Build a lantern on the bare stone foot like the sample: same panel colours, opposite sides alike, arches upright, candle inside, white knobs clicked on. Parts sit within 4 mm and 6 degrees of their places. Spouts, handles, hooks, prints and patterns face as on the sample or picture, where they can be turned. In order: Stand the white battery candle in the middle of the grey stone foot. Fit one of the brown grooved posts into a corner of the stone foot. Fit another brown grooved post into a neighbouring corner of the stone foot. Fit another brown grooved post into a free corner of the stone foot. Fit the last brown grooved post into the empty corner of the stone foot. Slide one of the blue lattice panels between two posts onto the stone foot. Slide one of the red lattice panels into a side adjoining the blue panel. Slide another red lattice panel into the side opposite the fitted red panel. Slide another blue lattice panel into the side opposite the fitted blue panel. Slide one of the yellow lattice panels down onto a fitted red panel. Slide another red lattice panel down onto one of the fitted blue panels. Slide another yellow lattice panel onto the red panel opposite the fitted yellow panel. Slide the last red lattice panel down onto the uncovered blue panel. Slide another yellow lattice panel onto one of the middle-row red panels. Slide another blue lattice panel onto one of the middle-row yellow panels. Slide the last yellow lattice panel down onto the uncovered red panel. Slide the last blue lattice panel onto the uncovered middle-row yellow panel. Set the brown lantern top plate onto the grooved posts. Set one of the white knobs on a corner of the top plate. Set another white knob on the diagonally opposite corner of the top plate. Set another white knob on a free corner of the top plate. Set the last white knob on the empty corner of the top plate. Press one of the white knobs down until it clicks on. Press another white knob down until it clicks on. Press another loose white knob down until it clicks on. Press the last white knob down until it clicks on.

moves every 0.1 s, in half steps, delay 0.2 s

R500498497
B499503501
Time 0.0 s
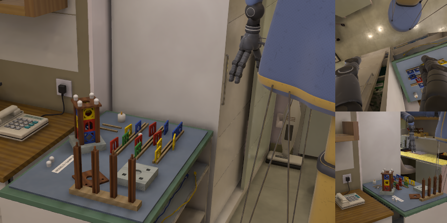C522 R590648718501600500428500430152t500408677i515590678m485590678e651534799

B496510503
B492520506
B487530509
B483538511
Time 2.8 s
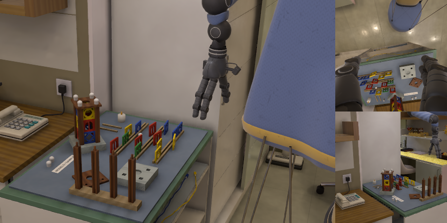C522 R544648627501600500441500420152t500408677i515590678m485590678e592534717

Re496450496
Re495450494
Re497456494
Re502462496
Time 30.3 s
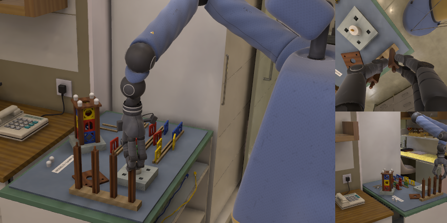C522 R476683585500600500541500409014t500481676i515518678m485518677e529554669

Rt500521489i500485493m500485493
hold
Rt500520490i500485493m500485493
Rt500521490i500483493m500484493
Rt500523489i500482493m500482493
hold
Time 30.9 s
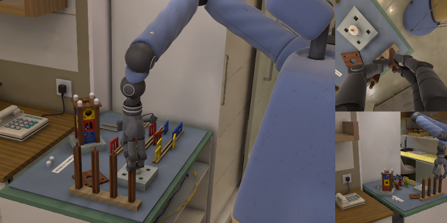C522 R476683585500600500541500409010t500484674i515516677m485516677e529554669

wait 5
R500492497
R500480497
R501462501e516474499
R504442510t500521490
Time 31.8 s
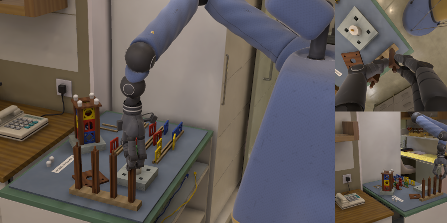C522 R476682585500600499540500409009t500484674i515516677m485516677e529554669

R507436537
R513450575
R519464605500502500500e583486562
R522470617500504500500e591488565
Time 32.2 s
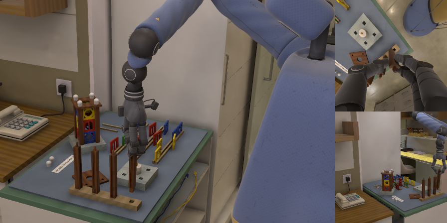C522 R476671591499600500541500409009t500484674i515517677m485516677e536547672

R522468617500504500500e592492559
R520472615501504499500e589498557
R517490600e571508546
R512522574501502499500e541522535
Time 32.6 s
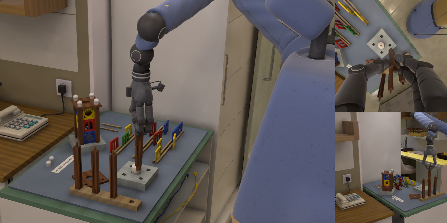C522 R481665617499600499538499408009t500484674i515517677m485516677e555544685

R507540543e516530526
R502536517e501526516
R501522501e496518507
R502516496e496512504
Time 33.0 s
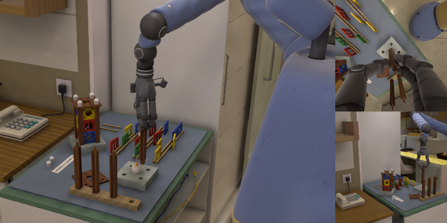C522 R483670631500600498537499407009t500484674i515516677m485515677e566548693

R502516496
hold
hold
Rt500522490
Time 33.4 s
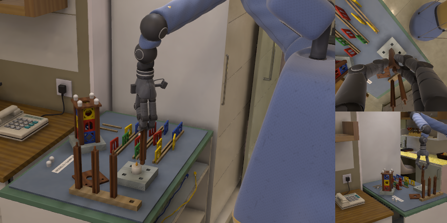C522 R483670631499600499537499407009t500484674i515516676m485515676e566549694

R502516496
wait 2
R502508496
R502502496
R503496497500500500500
R506490497499498499500
R508488500499496499500
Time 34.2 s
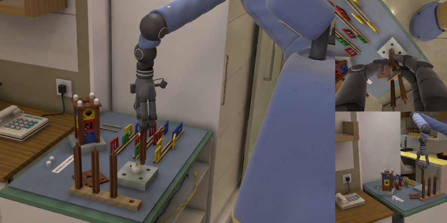C522 R483670631500600499537499407009t500484674i515516677m485515676e566548694

R508490500497494497500t500521490m500483493
R507494499
Rt500519491i500483493m500484493
hold
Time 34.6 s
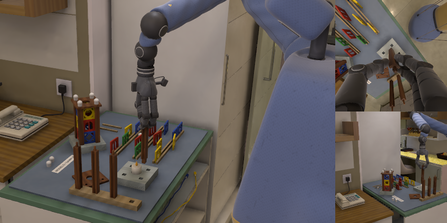C522 R485669632501600497540497408009t500485674i515517677m485516677e568548694

hold
hold
R506502500i500484493
R510510502499500501500
R515520505
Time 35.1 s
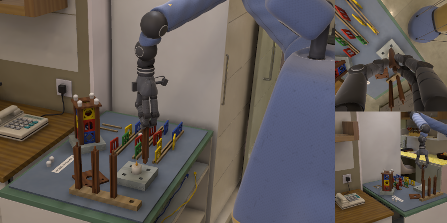C522 R485668632502600497540496408009t500484674i515517677m485516677e568548695

R518524505497502500500
R515520505
R511514503e508510509
hold
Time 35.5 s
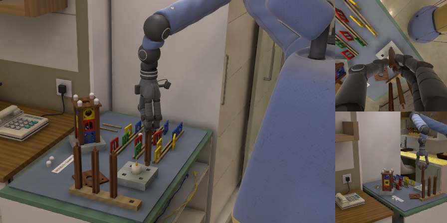C522 R488672633501600495540495408009t500484674i515517677m485516677e570551697

R502500496
hold
R501498499
hold
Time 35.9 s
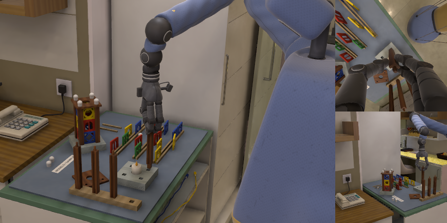C522 R489675634501600495539495408009t500484674i515517677m485516677e571552698

hold
hold
R495500494
R490502493
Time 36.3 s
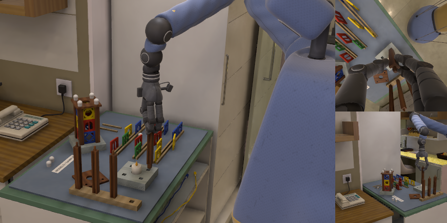C522 R489675634501600495539495408009t500484674i515517677m485516677e571552698

R493502493
R499502496
R501502499
R501504499
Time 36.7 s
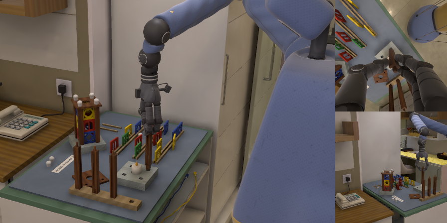C522 R488676634501600495539495408009t500484674i515517677m485516677e570553698

R500504497
R499504496
hold
hold
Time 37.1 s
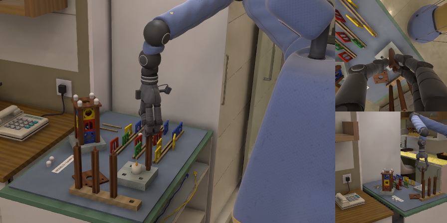C522 R488677634501600495539495408009t500484674i515517677m485516677e569554698

hold
R501504499
R501508499
hold
R500506497
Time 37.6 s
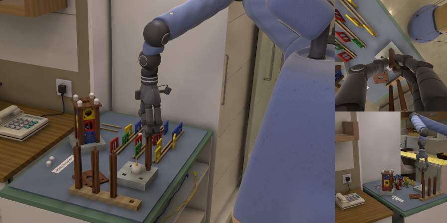C522 R488677634501600495539495408009t500484674i515517677m485516677e569554698

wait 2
R502502496t500515493i500487495m500488495
R503498497t500505498i500495499m500496499
Rt500499500i500501500m500501500
R500496497t500498500i500502500m500502500
R500486497t500497500i500503500m500503500
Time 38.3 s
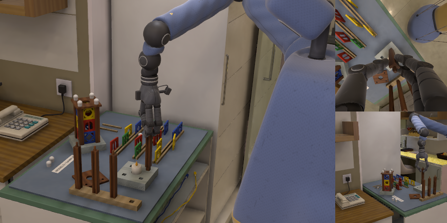C522 R488677634501600495539495408010t500484675i515517677m485516677e569554698

R500474497
R502454496e514476495
R502444496500502500500e517470492
R501456499497514500500t500498501i500501500m500502500e520484501
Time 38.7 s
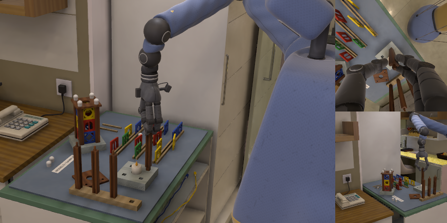C522 R488674634501600495539495408017t500480675i515520677m485519677e570553698

R503478500496528501500t500497501i500502500m500503500
R504494504493548501500t500496502i500502501m500503501
R507500507489566500500t500497501i500502501
R510502507487574498500e544538533
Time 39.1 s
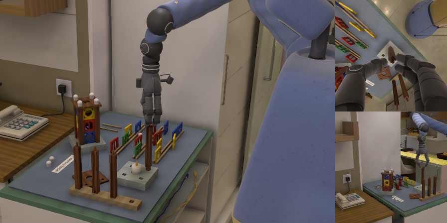C522 R488667634500600493525493403021t500478676i515521677m485521677e574549698

R508502506487570498500t500499500m500501500e544534530
R507502502490554498500t500499500e535530525
R504506502493536498500
R501518499497518500500
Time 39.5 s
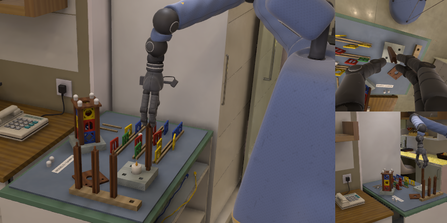C522 R490667636496599486479486403024t500476676i515523678m485523678e583556704

R500526497
R500532497500500500500
R501542499i500501501
R501546499i500502502m500501501
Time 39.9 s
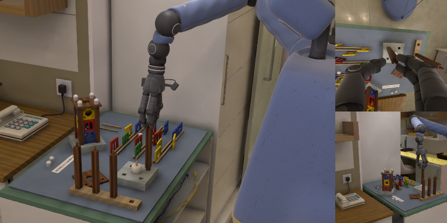C522 R490670636493598484463482409025t500475676i515522677m485523677e585560707

R501542499m500501502e489516502
R504536499i500502503
hold
Ri500502504
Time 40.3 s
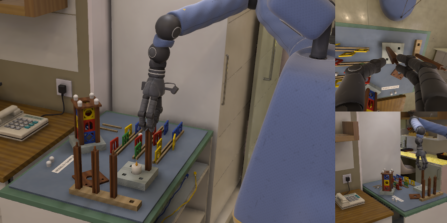C522 R490673636492598481464480409025t500475676i515523676m485523676e585563708

R503534500m500501503
R503524500i500502505m500501504
R504514499i500502505
R504498499
